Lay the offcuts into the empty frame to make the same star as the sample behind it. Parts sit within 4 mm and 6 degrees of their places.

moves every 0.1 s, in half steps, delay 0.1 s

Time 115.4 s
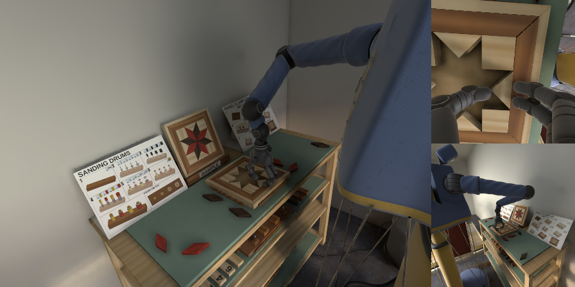C527 R536682495500600500572500430038t500468659i515528660m485528661e587559582

hold
hold
R506486499
R514476505t500498500i500502500m500502500
R534464521500496500500
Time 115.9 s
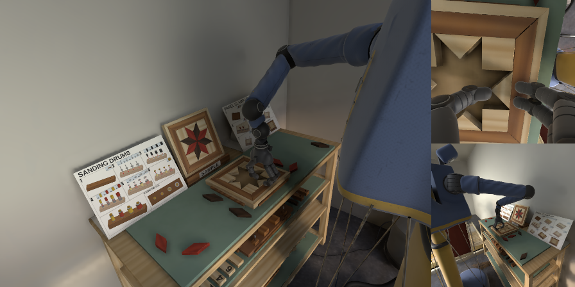C527 R537681495500600500572500431039t500468659i515530660m485530661e587559583

R558462539500492500500e577466531
R581468555500490500500
R596482563500490500500
R603492567500490500500
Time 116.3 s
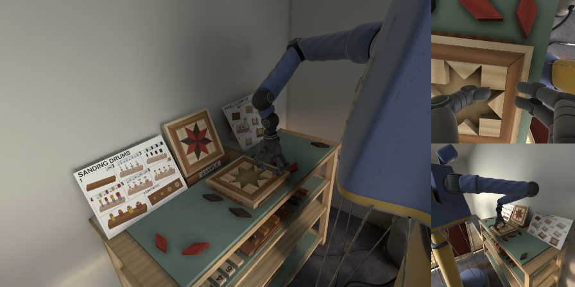C527 R550675505499600500576501435043t500466659i515532660m485532661e602553589

R601498567502488500500e659484528
R596504563502488498500e654486518
R590508560502490498500e649488508
R575512547500492498500e627490500
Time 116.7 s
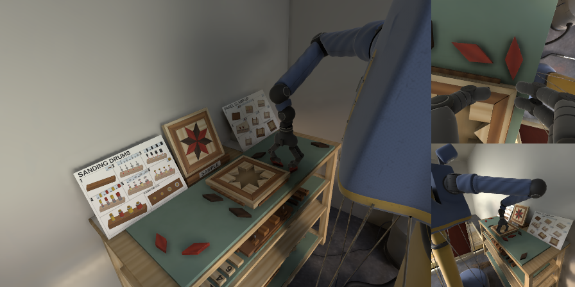C527 R571675519499600500581501441043t500466659i515532660m485532661e634550594

R555512535500494500500
R534510521
R517506510502498500500
R504502502
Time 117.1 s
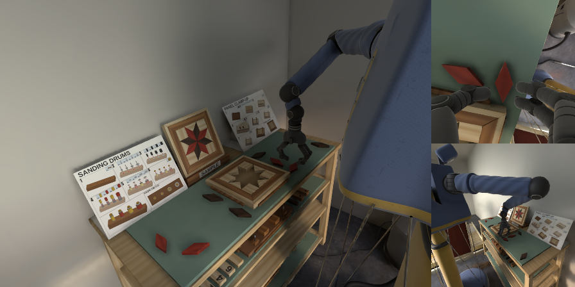C527 R582678527500600500583501444043t500466659i515532660m485532661e654549594

hold
hold
hold
R502516496
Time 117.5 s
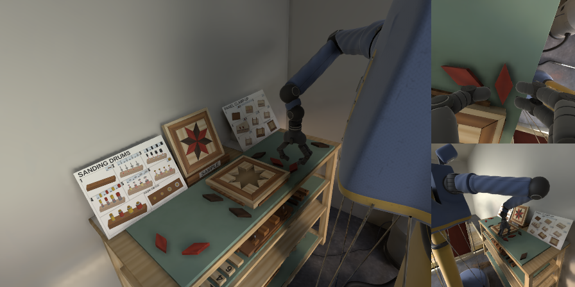C527 R582678527500600501583501445043t500466659i515532660m485532661e655549594

R502534498
R502540498
R500530498t500506500i500495500m500495500
R500518496t500507500
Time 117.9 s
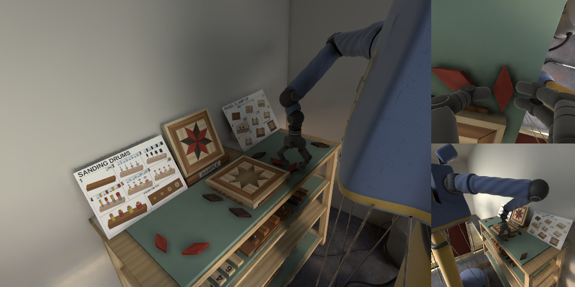C527 R582685527500600501583501445043t500467659i515532660m485532661e653552593

R502506498i500495500m500494500
Rt500503500i500495500m500494500
Rt500497500i500495500m500499500
Rt500499499i500499499m500498499
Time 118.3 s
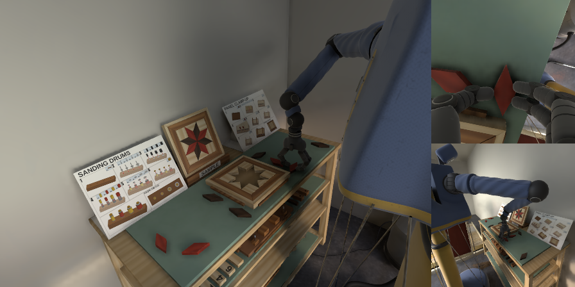C527 R582687527500600501583501445032t500472659i515526661m485527661e653553593

Rt500502498i500498498m500497498
hold
R500494496i500500499
R500488496i500499500
R498472496t500503499
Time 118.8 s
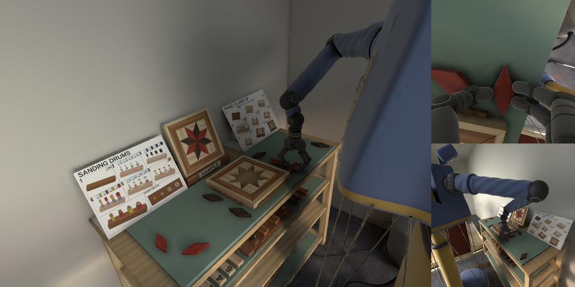C527 R582687527500600501583501445032t500471658i515525660m485526660e653553593

R494456497e508476503
R471438495500496500500t500505499i500496499m500495498e484470503
R443432491500494498500e450472507
R404446487500490498500t500506498m500494498e408480506
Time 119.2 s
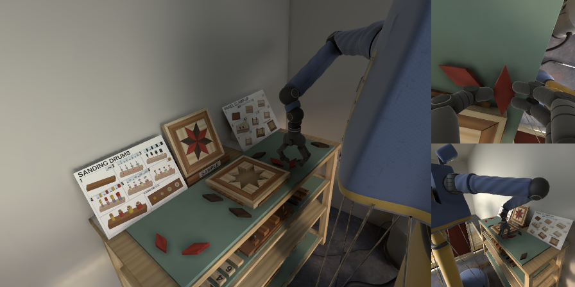C527 R580679527499600501584501445032t500471658i515525660m485526660e652549594

R378468483500486498500i500495498e380490503
R364486482500484498500e365496494
R364498482500486500500e372502488
R372508484502486500500t500507497e380506483
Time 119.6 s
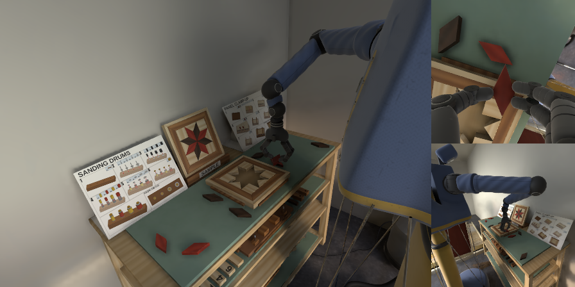C527 R556671524500600500588500453032t500471659i515525660m485526660e627546594

R384514485502486502500e396510479
R406518487500490502500
R433522488500492502500
R461518494
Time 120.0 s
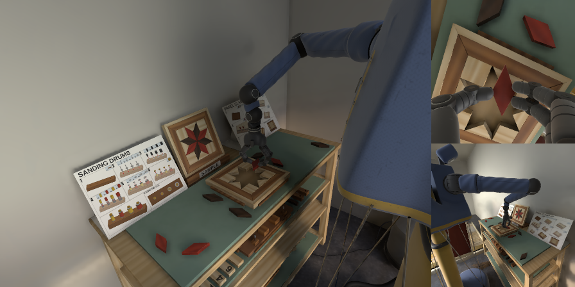C527 R532674522501600500592499461032t500471659i515525660m485526661e604548590

R484512497
R498504498
hold
hold
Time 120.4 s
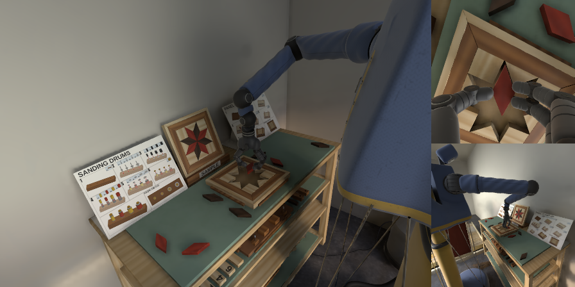C527 R526677521500600500593500463032t500471659i515525660m485526661e599550588

hold
R498504498
R498510498500498500500
R500514498
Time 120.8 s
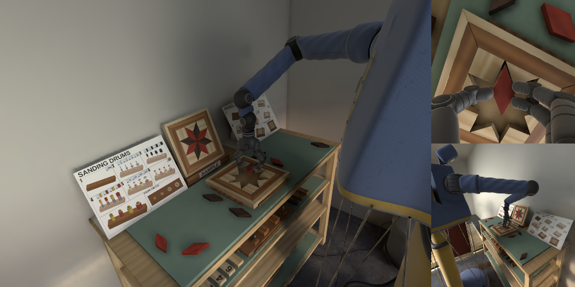C527 R526678521500600500593500463032t500471659i515525660m485526661e599550588

R502514498
R504512502
R505508508t500505498i500496499m500495498
R503502508t500502499i500499499m500498499
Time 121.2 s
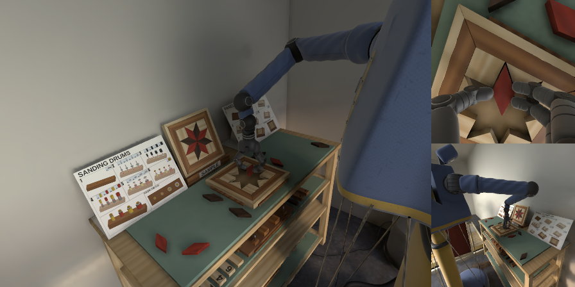C527 R526682522500600500593500464032t500471659i515525660m485526661e599552588

Rt500499500i500501500m500501500
Rt500498500i500503500m500502500
R502498498t500496500i500504500m500504500
Rt500497500i500504500m500504500
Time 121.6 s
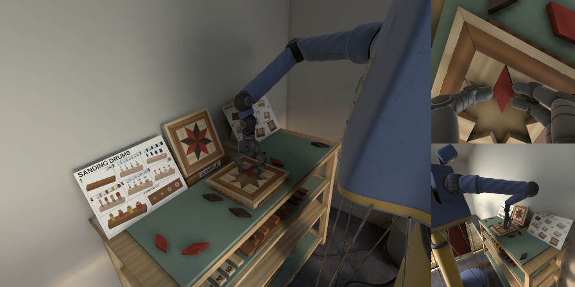C527 R526682523500600500593500464035t500470659i515527660m485527661e600552588

Rt500499500
hold
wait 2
R502486502500504500500
R505474514500508500500t500498500i500502500m500502500
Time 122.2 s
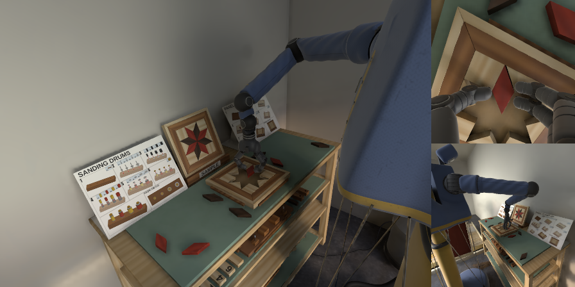C527 R527682523500600500593500464040t500468659i515530660m485530661e600552588

R516464541500520500500
R528462568500534500500e574472521
R541472595500546500500e597474523
R544484610500554500500e604480521
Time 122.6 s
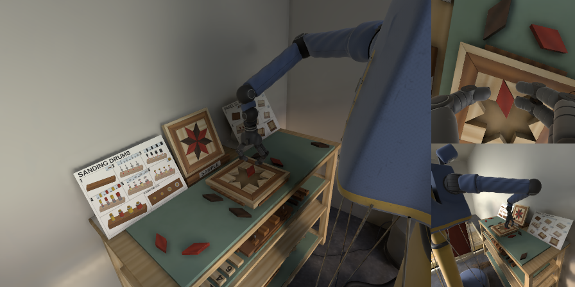C527 R531675534499600500585501447043t500466659i515532660m485532661e609548591

R547498614500556500500
R542504609502554500500
R536510589502544498500
R524510566502534500500
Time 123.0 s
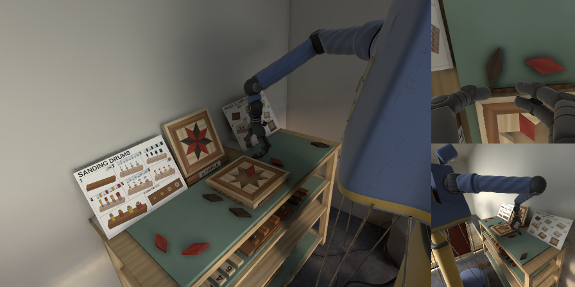C527 R540675557500600500558500419043t500466659i515532660m485532661e630546594

R514508539502520500500
R508506517502510500500
R504502504
hold
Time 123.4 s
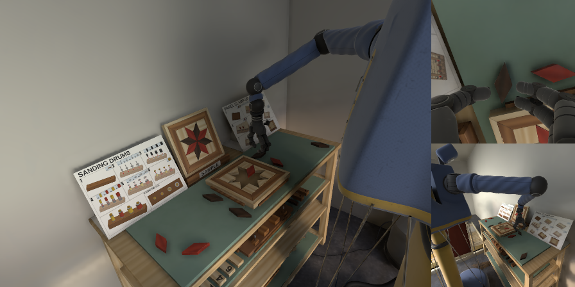C527 R543678565500600500547500412043t500466659i515532660m485532661e636547595

hold
hold
R500516498
R500534498e490512499
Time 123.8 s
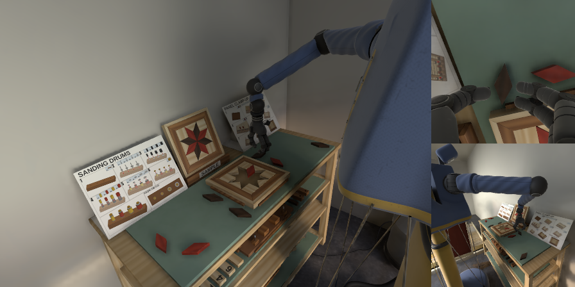C527 R543678565500600501547501412043t500466659i515532660m485532661e637547595

R502540498
R500530498t500506500i500495500m500495500
R502518498t500507500m500494500
Ri500495500
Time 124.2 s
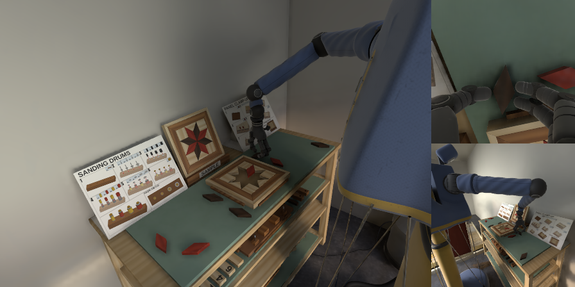C527 R543686566500600501547500412038t500469659i515530660m485530661e634549594

R502498496t500503500i500495500m500494500
Rt500497500i500495500m500499499
Rt500499499i500499499m500498499
Rt500502498i500498498m500497498
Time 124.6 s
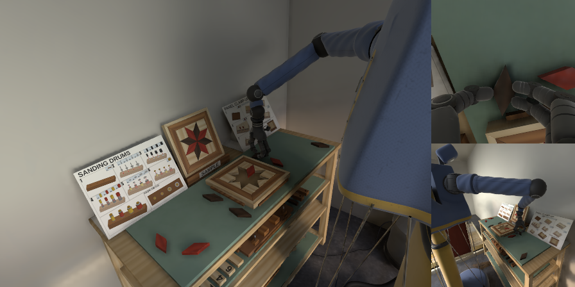C527 R543686565500600501547501412032t500471659i515525661m485526661e634550594

Ri500499499
R500494498m500498499
R500488498m500497499
R500472496t500503499
R499456490i500498499
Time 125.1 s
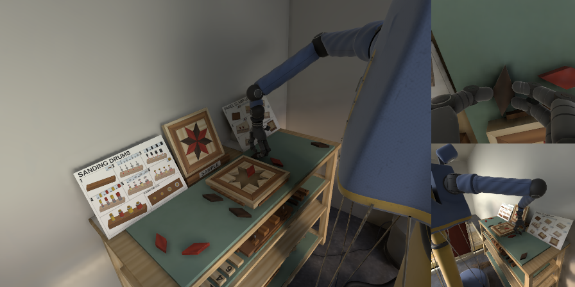C527 R543685566500600501547501412032t500471658i515525660m485526660e635550594

R495438470500502500500t500505498i500497499m500495498
R491430445
R482444411500504500500t500506498i500496499m500494498e462482499
R477468386500506500500
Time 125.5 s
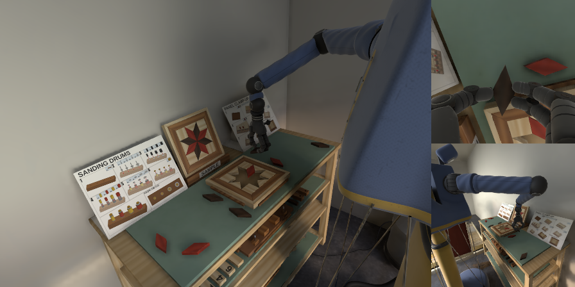C527 R541673558499600501546501411032t500471658i515525660m485526660e635546595

R474486374498506500500t500507498
R476498372496504502500i500495498
R481508377495504509500e449526491
R484514387493504513500e465530491
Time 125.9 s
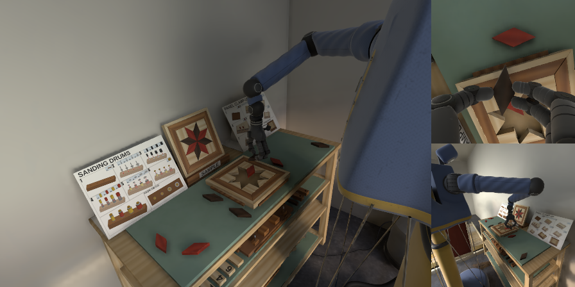C527 R536671532497600500542501409032t500471659i515525660m485526660e621547593

R488518409493504511500e473532490
R490518435497502506500e475526492
R493516463498502504500
R498512482
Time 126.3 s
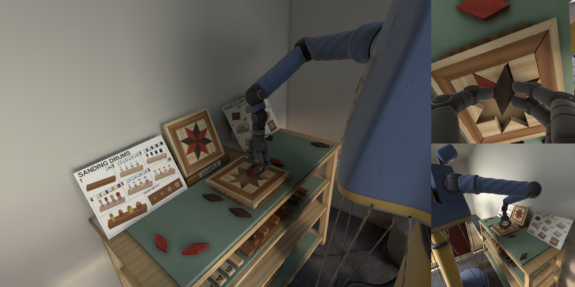C527 R533675515491600497540501408032t500471659i515525660m485526660e612553591

hold
hold
hold
hold
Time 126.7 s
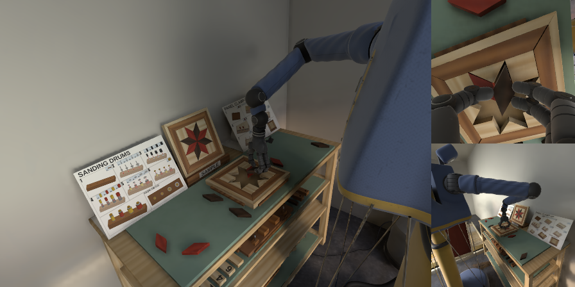C527 R533677514491600497540501408032t500471659i515525660m485526660e611554591

R498504498
R498508498
R500512498
R502512498
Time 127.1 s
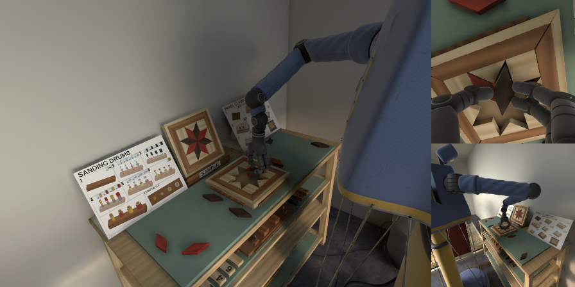C527 R533678514491600497540501408032t500471659i515525660m485526660e611555591

R508508499
R512502503
R508502501502500496500
R502504498503500490500
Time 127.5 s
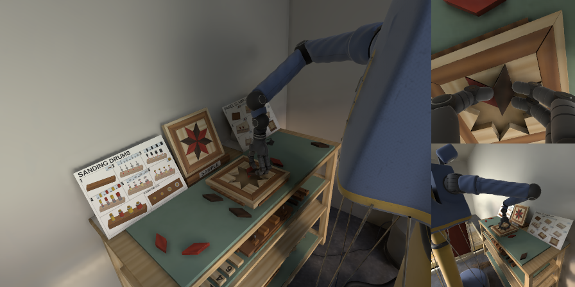C527 R534680515491600497540501408032t500471659i515525660m485526660e612556591

R498506496505500488500
R498506496507500487500t500505498i500496499m500495498
R500504498t500502499i500499499m500498499
Rt500499500i500501500m500501500
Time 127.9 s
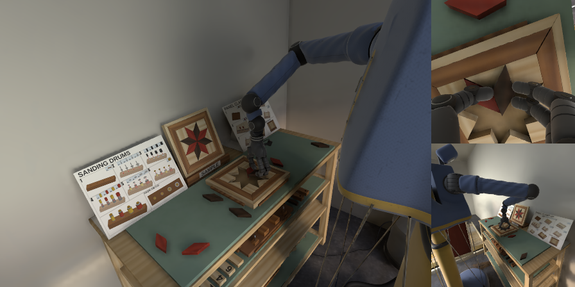C527 R534682515499600500540500408032t500471659i515525660m485526660e604557589

Rt500498500i500502500m500502500
Rt500496500i500504500m500504500
Rt500497500i500504500
hold
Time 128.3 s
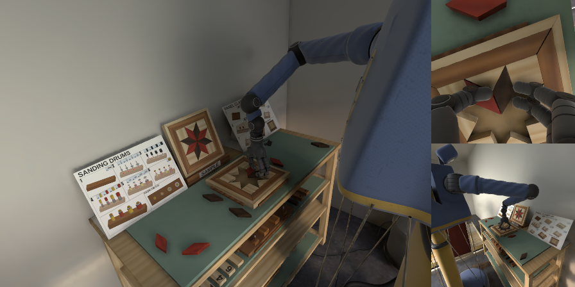C527 R534682515499600500540501408037t500469659i515528660m485529661e603557588

hold
hold
hold
R506486501
R515476507500504500500t500498500i500502500m500502500
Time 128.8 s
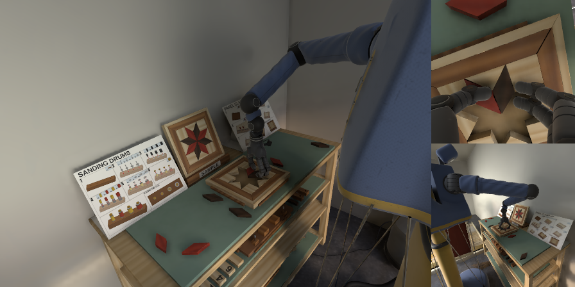C527 R534682515499600500540501408040t500468659i515530660m485530661e603557588

R536466521500510500500e550474516
R559462535500518498500t500499500
R583468549500524500500
R598480559500528500500
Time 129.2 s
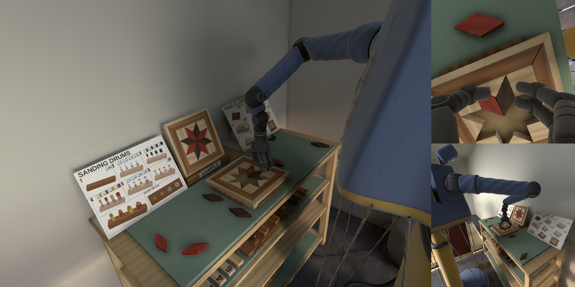C527 R541676520500600500533501406043t500466659i515532661m485532661e612552591

R606492565500528500500
R604496565500528498500e645480507
R604498563500530498500
R600496563502530500500
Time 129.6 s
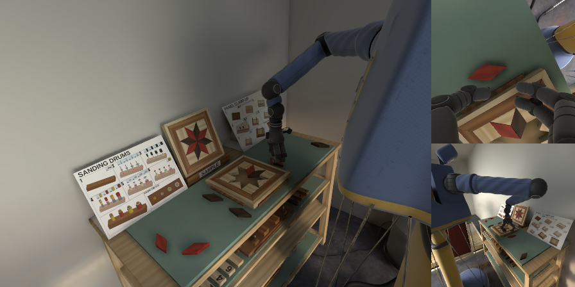C527 R563674533499600500514500401043t500466659i515532661m485532661e642549594

R604498565502530500500
R604498565500530498500
R604496565500530498500
R604496565502530500500
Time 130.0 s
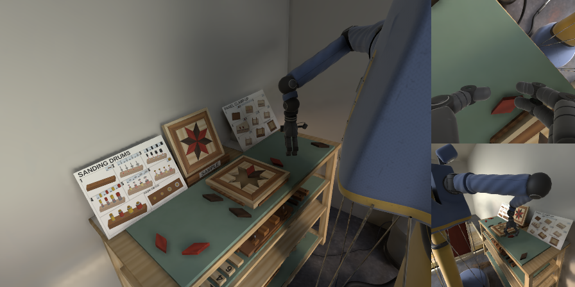C527 R584674548500600500491500400043t500466659i515532661m485532661e673545591

R604496565502530500500
R602498565500530500500
R602498565500528500500
R604500565502528500500
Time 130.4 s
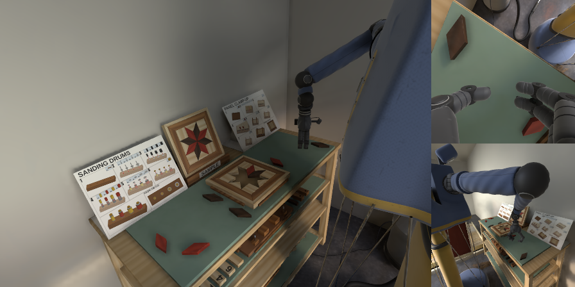C527 R606674562500600500470500405043t500467659i515532661m485532661e701540581

R600502561502528500500
R592506558502526500500
R574510545500522500500
R555512533500516500500
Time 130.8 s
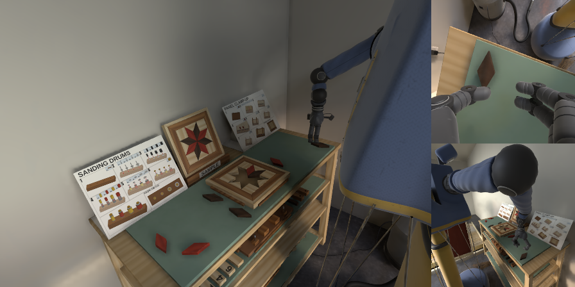C527 R627675575500600500452500413043t500467659i515532661m485532661e721535569

R534510519502510500500
R517506508
hold
Re508520495
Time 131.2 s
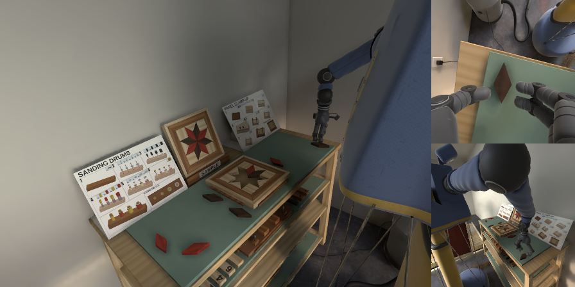C527 R635678581500600500444500417043t500466659i515532661m485532661e726533566

Re508520495
hold
hold
R502516496
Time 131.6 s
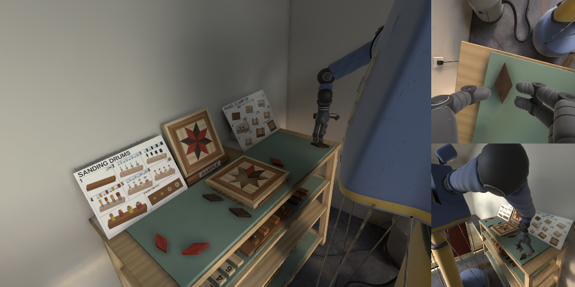C527 R636678581500600501444501417043t500466659i515532661m485532661e727534565

R502536496
R502540496
R500530498t500506500i500495500m500495500
R500516498
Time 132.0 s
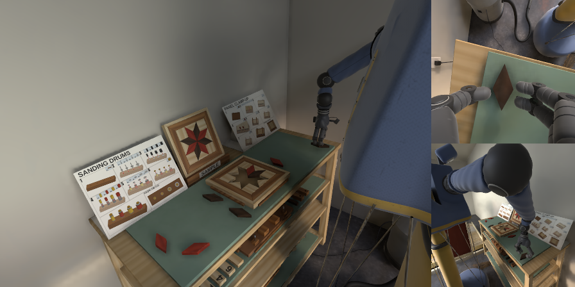C527 R636683580500600501445501417043t500466659i515532661m485532661e724535567

R502506496t500505500i500494500m500494500
Rt500503500i500494500m500494500
Rt500497500i500499500m500498500
Rt500500498i500498498m500498498
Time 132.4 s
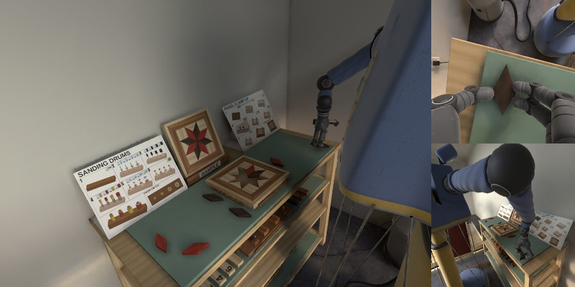C527 R636687581500600501444501417032t500472659i515527661m485526661e723535568

Rt500503498i500497498m500497498
Rt500507498i500494498m500494498
hold
R500496498
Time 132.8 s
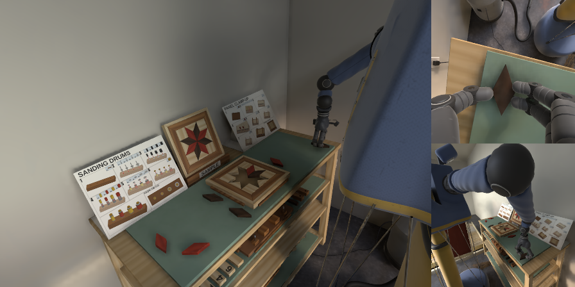C527 R636687581500600501444501417032t500471658i515526660m485525660e723535568

R500492498
R500482496e511502493
R500464496t500507497e519500486
R487446489500502500500e517500486
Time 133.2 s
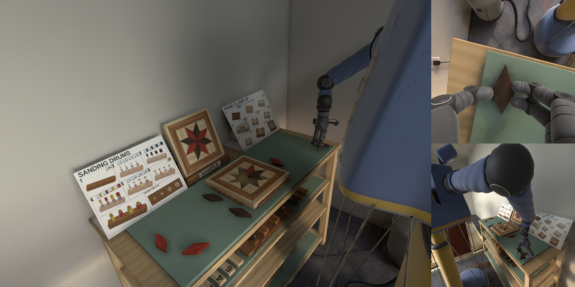C527 R635685581500600501445501417032t500471659i515525660m485525661e724535567

R466432481500506500500
R435436466500510498500
R407456452500512498500
R388478444500514498500
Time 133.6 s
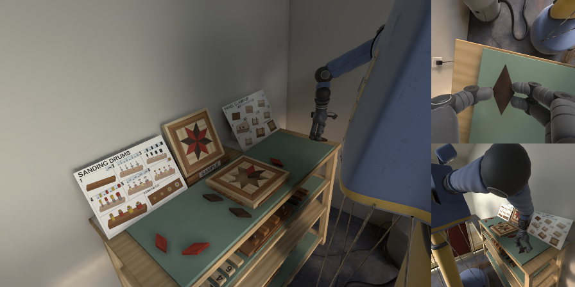C527 R629673577499600501441501419032t500471659i515525660m485525661e724535567

R384492440498516500500
R382496439498516500500
R386498438500516500500
R386498438500516500500e370518554
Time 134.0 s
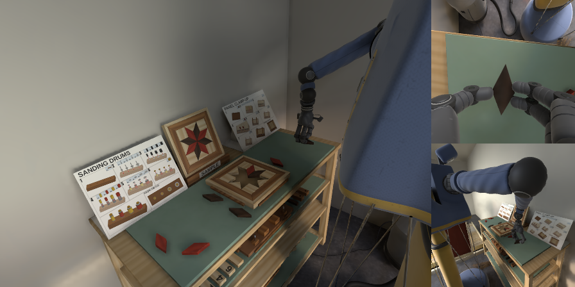C527 R605671565500600501433500426032t500471659i515525660m485525661e702540581

R386498438498514500500e366514546
R384496438498514500500e359512539
R386496438498516500500e360516529
R386496440498516500500
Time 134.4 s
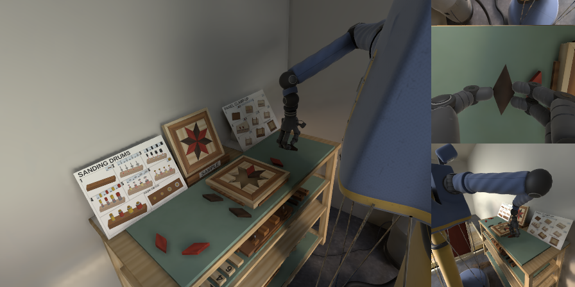C527 R581671553500600500425500434032t500471659i515525660m485525661e672543591

R386498438496516498500
R384498438496516498500
R384496440494516499500e367514498
R384496440494514499500e371510492
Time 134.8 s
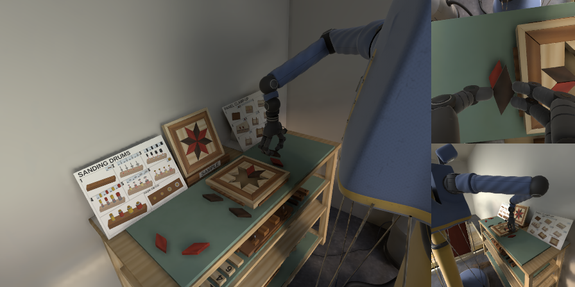C527 R556671541501600498417500444032t500471659i515525660m485525661e641547594

R386498440494514497500e372510486
R390502442494514497500
R397510445494514499500
R413516454496512500500
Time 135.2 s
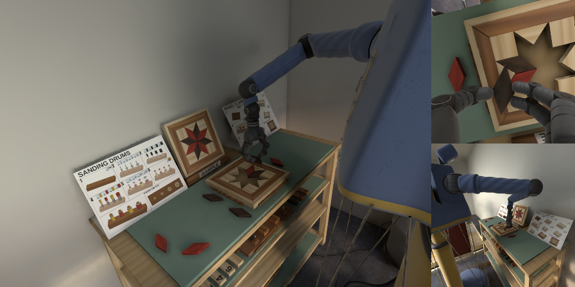C527 R532671529504600493412500453032t500471659i515525660m485525661e612550592

R434518464498510500500
R460518478
R481514488500504502500
R495506494
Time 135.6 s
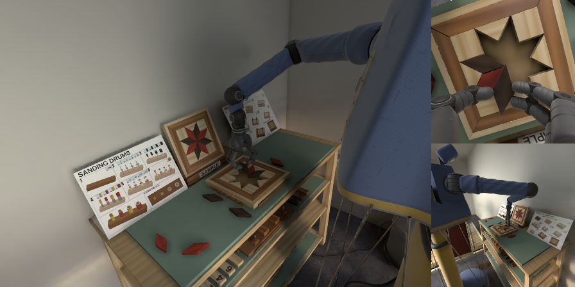C527 R518675521504599491409500459032t500471659i515525660m485525661e597554587

hold
hold
R500502498502498500500
R500506498502496500500e494498499
